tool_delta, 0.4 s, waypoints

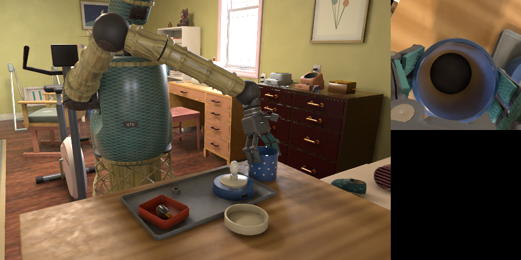R 237 374 978, 25 92 -30, -76 -1 -65, 95. Camera 443, 0 27 96, 100 0 0

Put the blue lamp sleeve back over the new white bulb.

R527509438500500500492
